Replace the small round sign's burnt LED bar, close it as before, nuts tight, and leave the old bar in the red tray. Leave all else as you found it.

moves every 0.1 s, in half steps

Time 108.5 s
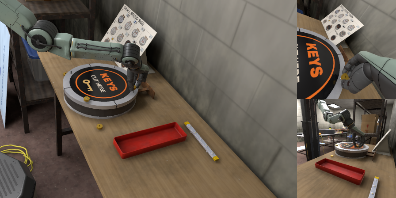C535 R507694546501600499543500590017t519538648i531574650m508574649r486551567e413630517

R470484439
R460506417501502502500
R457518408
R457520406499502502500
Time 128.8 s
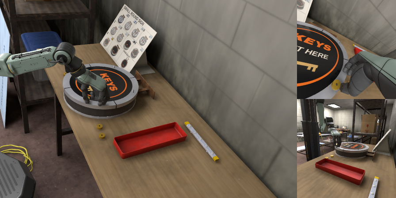C535 R466699516499600500600501507035t519529649i531582650m508583650r487548580e354668515

R527500542t502504500
R510500557t502503500
R492500560t502500500
R471500529501500498500t500499500
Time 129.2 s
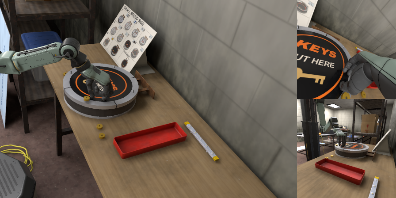C535 R468699526499600500600501506032t520532649i531582650m508583650r487548580e356668518

R455500491
R456500466
R468500459
R489500455t495497500
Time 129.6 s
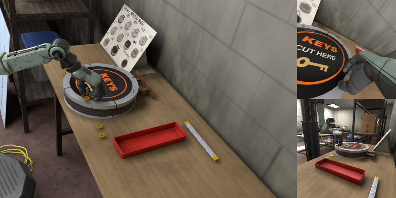C535 R459699521500600500600500506035t526529649i531582650m508583650r487548580e348669517

R512500453t491498500
R535500467t491503499
R550500488t494507499
R543500517t498506499
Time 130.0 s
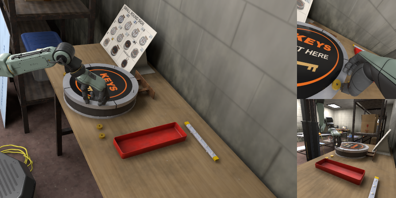C535 R466699516500600500600500507034t516529649i531582650m508583650r487548580e353668515

R528500540t501503499
R511498555t503500500
R493498558t504499500
R471500527t503499501
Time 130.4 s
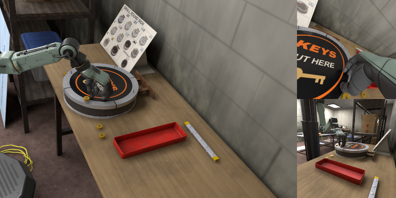C535 R467699527500600500600500507033t519531648i531582650m508583650r487548580e356668518

R455502489
R455500468
R466500459
R489500453t495497500
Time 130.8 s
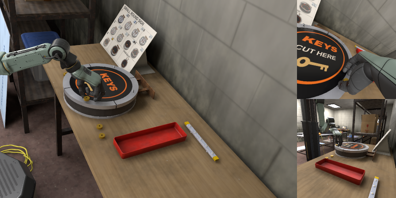C535 R459699522500600500600500507032t526531649i531582650m508583650r487548580e348669517

R514500454t492498499
R536500469t492503499
R550500488t495506499
R543500515t499506499
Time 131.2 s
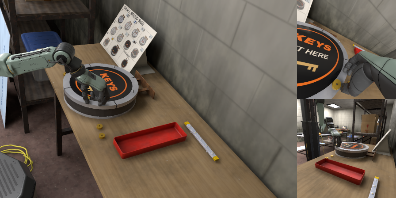C535 R466699516500600500600500507034t516529649i531582650m508583650r487548580e353668515

R528498540t501504499
R510498557t503501500
R493500558
R471500527
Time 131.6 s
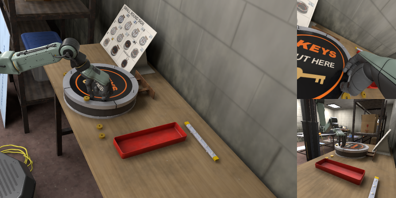C535 R467699527500600500600500507033t519531648i531582650m508583650r487548580e356668518

R455500489t501499500
R455500468
R468500459
R491500453t495497501
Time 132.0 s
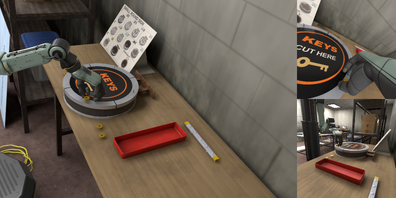C535 R459699521500600500600500506035t525528649i531582650m508583650r487548580e348669517

R514500454t492499500
R535500469t492504500
R550500488t495507499
R543500515t499506499
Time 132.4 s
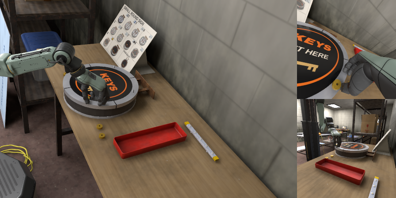C535 R465699516500600500600500507035t516528649i531582650m508583650r487548580e353668515

R528498540t501504499
R510498557t503500500
R493500558
R471500527
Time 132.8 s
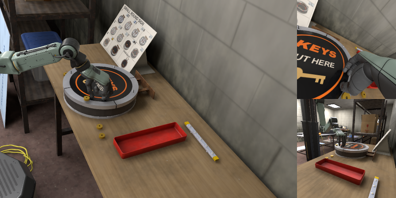C535 R467699527500600500600500507033t519531649i531582650m508583650r487548580e356668518

R453500488t501499500
R446498465
R448498457
R467498469
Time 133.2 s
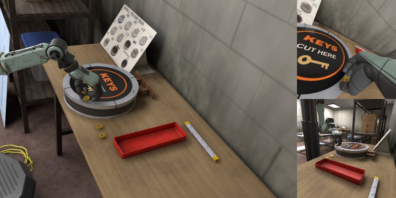C535 R456699521500600500600500506033t521530648i531582650m508583650r487548580e346670517

Rt496499500
Rt499500500
hold
R503500497
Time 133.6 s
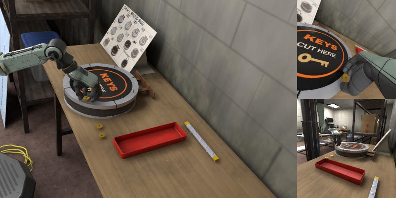C535 R456699520500600500600500507033t519530648i531582650m508583650r487548580e345670517

R518500482
R536502471
R547502476
R550500492t501502500
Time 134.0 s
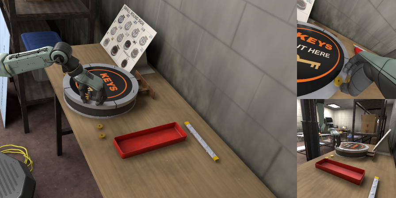C535 R464699515500600500600500507035t518529649i531582650m508583650r487548580e351669515

R540500518
R526500539t502502500
R510498557t501500500
R492500562t503499500
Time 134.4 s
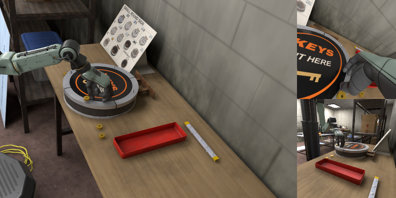C535 R469699525500600500600500507033t519531649i531582650m508583650r487548580e357667517

R471500529t501499500
R455500489500500500500t500499500
R455500468
R468500459
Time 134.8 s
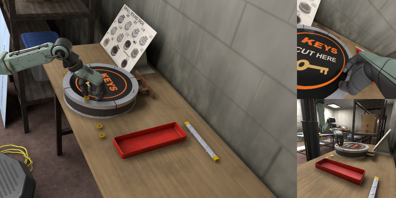C535 R461699524500600500600500507032t524532648i531582650m508583650r487548580e350669517

R489502453t494498500
R512500453t491500500
R536500469t492505499
R549500490t495507499
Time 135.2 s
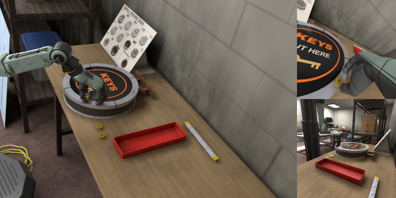C535 R464699515500600500600500507035t517528649i531582650m508583650r487548580e351669515

R543500517t499505499
R528498540t501502500
R509498555t503500500
R492500556t503499500
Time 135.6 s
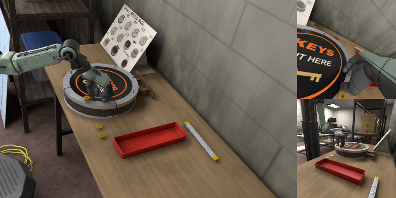C535 R468699525499600500600501507032t518531648i531582650m508583650r487548580e357667517

R471500527
R455500491
R455500468
R468500459t499498501
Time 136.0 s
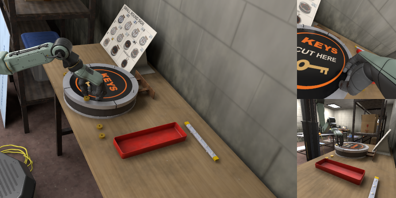C535 R461699524500600500600500507031t524533648i531582650m508583650r487548580e349669517

R491500453t495497501
R514500452t493500500
R536502469t494505499
R547502491t498505499
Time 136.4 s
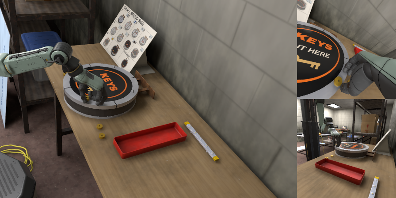C535 R464699515500600500600500507035t517529649i531582650m508583650r487548580e351669515

R540500518
R526498539t502501500
R509498555
R493500558t503499500
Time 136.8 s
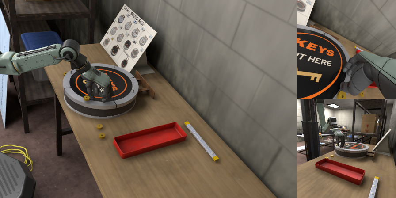C535 R468699525499600500600501507033t519531649i531582650m508583650r487548580e357667517

R471500527
R453500488
R446496463
R448494457
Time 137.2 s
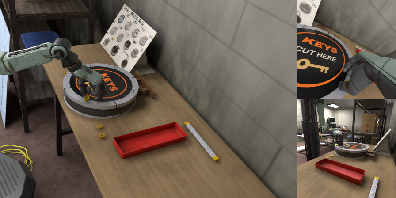C535 R459699523500600500600500507034t523530649i531582650m508583650r487548580e349669517

R467498469t495499500
hold
Rt499500500
R502500501
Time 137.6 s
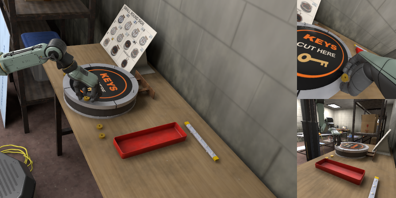C535 R456699520500600500600500507034t519530648i531582650m508583650r487548580e345670516

R503500497
R518500482
R535502473
R546502478
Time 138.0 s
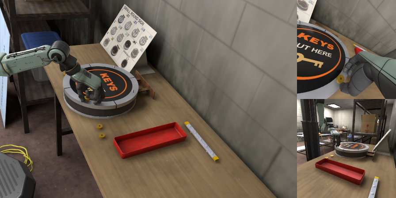C535 R461699516500600500600501507035t518529649i531582650m508583650r487548580e349669516

R550502494t501501500
R539500518t502502500
R526500539t501501500
R508498557
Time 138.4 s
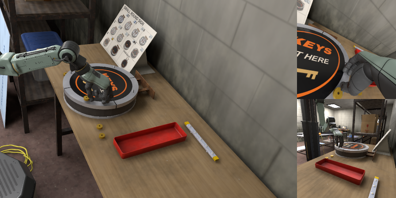C535 R469699521499600500600501507033t519531648i531582650m508583650r487548580e357667516

R492500560
R471500529
R453500488
R446498463
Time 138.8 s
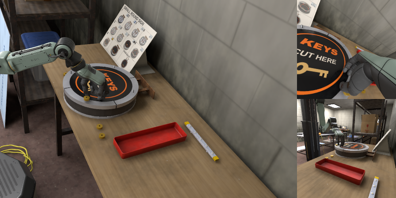C535 R462699525500600500600500507032t522531648i531582650m508583650r487548580e352669517

R448496457
R467498469t495499500
R491500489
hold
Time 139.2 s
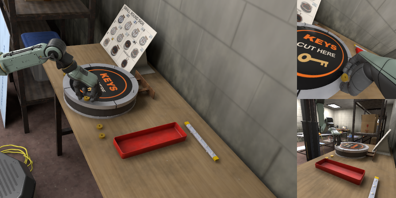C535 R456699520500600500600500507034t519530649i531582650m508583650r487548580e345670516

hold
Rt500501500i500498500m500498500
Rt500505500i500495500m500495500
Ri500495500
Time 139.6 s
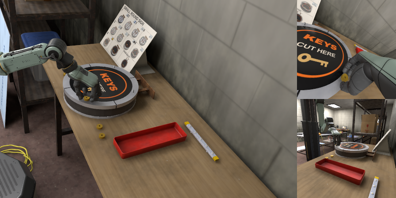C535 R456699520500600500600500507027t519533649i531579650m508579650r487548580e345670516

Rt500504500i500495500m500495500
Rt500504500i500495500m500495500
Rt500499500i500495500m500495500
Ri500494500m500495500
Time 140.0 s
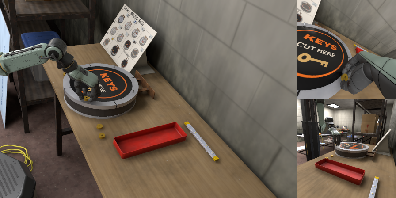C535 R456699520500600500600500507021t519534649i531574650m508574650r487548580e345670516

Rt500503499i499498499m500499499
Rt501510498i499498499m500498499r500500498
Rt501515497i499496498m500497498r500500496
R498500499500496500500i499494498m500495498
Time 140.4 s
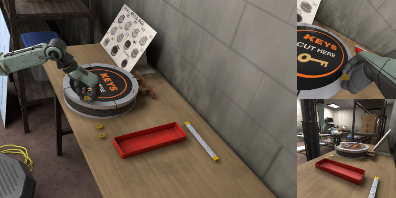C535 R456699520500600500600500507019t519536648i531574650m508574650r487548578e345670516

R500500500500478500500t501513497i499493498m500494498r500500496
R501500498500458500500i499492498r500500497
R501500498500442500500r500500497
R501500498500434500500r500501497
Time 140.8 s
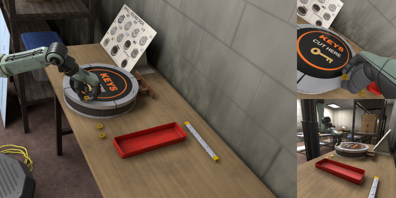C535 R456699520500600499591500541018t519536649i531574650m508573650r487548573e349669515

R501500498500430500500
R500500500502424501500r500501497
R502500499502420501500
R502500499499416502500r500501497
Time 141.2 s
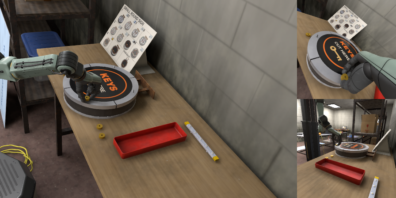C535 R456699520501600500553500584018t519537649i531574650m508573650r487550569e361666510

R502500499499412502500
R501500498501422502500
R501498498501454502500r500501499
hold
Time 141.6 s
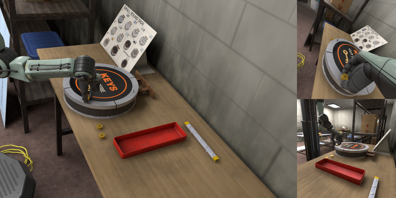C535 R456698520500600500510500599018t520537649i531574650m508574650r487551567e376660507

hold
R498486499
R501474496498504499500
R507468483498512499500
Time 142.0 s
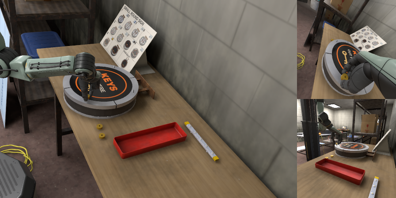C535 R457695519501600500512500599018t520537649i531574650m508574650r487551567e377659507

R517470465499522502500
R530490442499536502500
R542514423500546500500
R547526414500552500500
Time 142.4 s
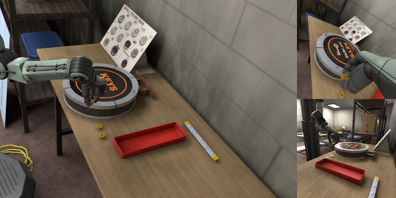C535 R464694505500600500540500592018t520537649i531574650m508574650r487551567e378658502

R547528412500554500500
R545528413498552499500
R545528413498552499500
R547528414498552499500
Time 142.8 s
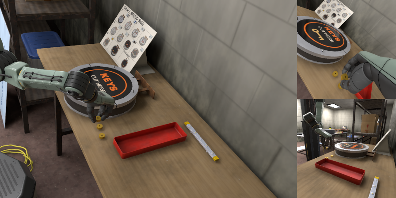C535 R474700486499600501573500569018t519537649i531574650m508574650r487551567e379657496

R547530414496552499500
R547528414497554497500
R547526414499554498500
R545528413498552499500
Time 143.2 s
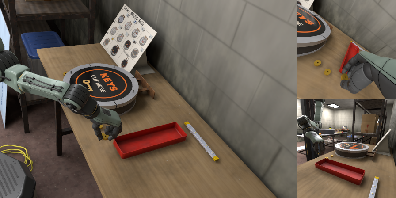C535 R484706467499600501594501535018t519537649i531574650m508574650r487551567e382654491

R547528414496552499500
R547528414497554497500
R546528418497552497500
R537532432496542499500
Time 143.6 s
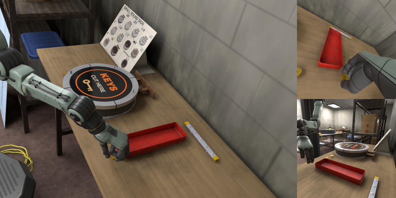C535 R494713448499600501600501498018t519537649i531574650m508574650r487551567e388647486

R528536450496530499500
R514534473498518499500
R504528493
R499516502
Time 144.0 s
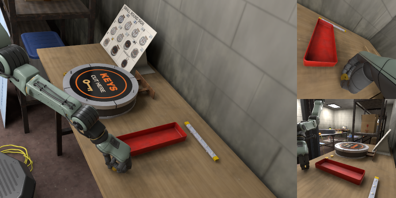C535 R497719443499600501599501487018t519537649i531574650m508573650r487551567e394642482

hold
R499502502498500499500
hold
Rt501509498i499494498m500495498
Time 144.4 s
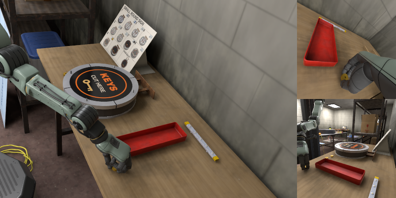C535 R497720443499600500599501487018t519537649i531574650m508573650r487551567e393642483

Rt500503499i500498499m500498499
Rt500500499i500501500m500501500
Rt500500499
R500500500t501500500i500502500m500501500
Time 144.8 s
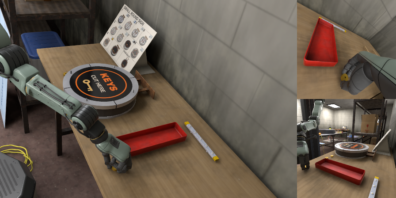C535 R497720444499600500599501487021t519534648i531574650m508575650r487551567e393642483

Rm500501500
Rt500498500i500504500m500503500
Rt500494500i500509500m500507500r500499504
Ri499510500m500507500r500499506
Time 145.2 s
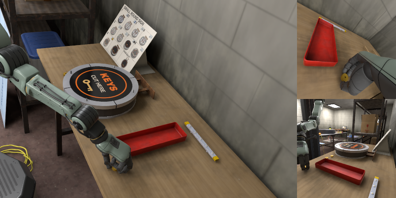C535 R497720443499600500599501487031t520530649i531581650m508580650r487551570e393642483

Rt500497500r500499506
Rt500501500i499504500r500499507
Rt500501500i500501500r500499506
R500498500r500499504
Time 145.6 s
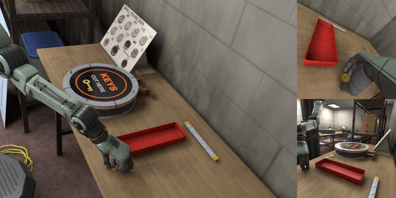C535 R497720443499600500599501487035t520530649i530586650m508582650r487549578e393642483

R500486500i500499500r500499502
R500468500i500497500
R500442500i500497500r500500501
R499420502
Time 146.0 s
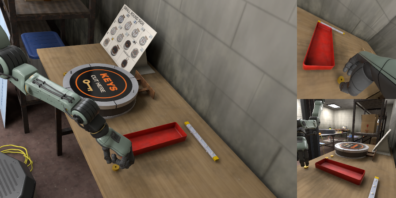C535 R497713443499600500599501487034t520530649i530583650m508583650r487548579e392644484

R500408500i500499500
R500408500
R500428500
R500452500
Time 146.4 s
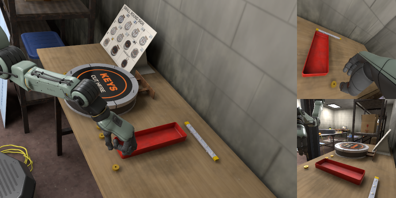C535 R497693444500600500599500486034t520530649i530582650m508583650r487549580e391644484

R502474501
hold
hold
hold
Rt500499501i500502501m500499499
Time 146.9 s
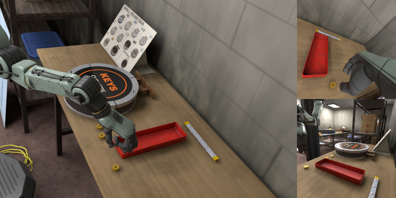C535 R497691444499600500599501487034t520530649i530582650m508583650r487549580e392644484

Rt500490502i499512503m499489493
Rt499475502i495527502m498474473
Rt500465499i491535498m499474456
Rt500469497i491528496m499487456
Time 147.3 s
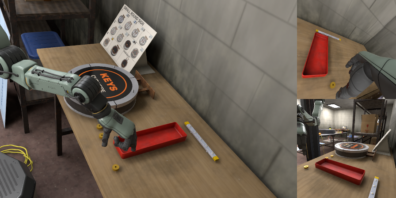C535 R497691444499600500599501487067t519499650i524617651m506554611r487549580e392644484

Rm501495474
hold
Rm501499494
hold
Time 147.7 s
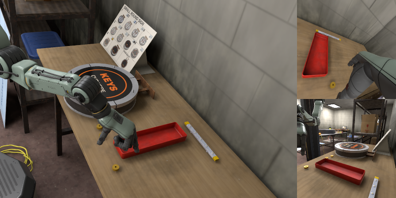C535 R497691444499600500599501487081t519487648i520624649m507552593r487549580e392644484

R496500507501496498500t500507501i499497501
R488502519501488496500t500511501i499493501m500500499
R478504539504478495500t500512501i500491501
R465506562506466493500t500511500i500491500
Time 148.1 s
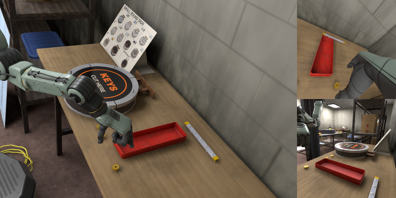C535 R494691450502600502600498499063t519500649i519612652m508552590r487549580e389647485

R456508577504458493500t500510500
R452510584507454492500t500509499i500498498
R453510588507452490500t500509495i500497499
R453510588507450492500t501511487i500493499
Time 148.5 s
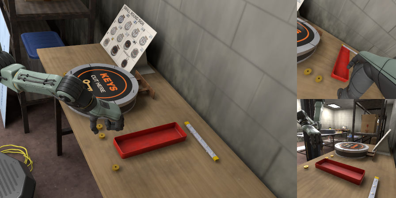C535 R484693469508599506594490533047t520513645i519607650m508552590r487549580e379655490

R451510588509450492500t502510484i500491495
R451510588509452492500t501505490i500490490
R453512588509450492500t501504492i501491485
R453510588509450492500t501504496i503491486
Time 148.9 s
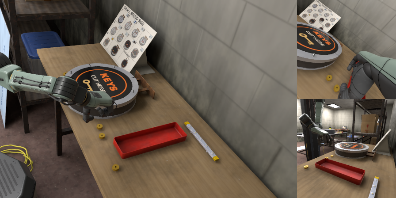C535 R473696488511598515574482564031t522522630i521592636m508552590r487549580e373659495

R453510588509450492500t501505497i500500502m500500499
R453510588509450492500t500505498i499500507m500500497r500500498
R453508586507452492500t500499500i501498496m500501500r500499500
R453510586507452492500t500498500i501498492m500500501r500500501
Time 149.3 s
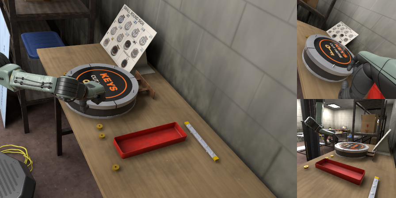C535 R464697505511597522549476584026t522527628i521590638m508552588r487548579e370661500

R458510577508458494500i501499493r500500501
R470506558507468496500t500501500i499501501
R481504536505478497500t500504499i500498501m500500498r500500498
R491502516t500499500i500498499m500501500r500500499
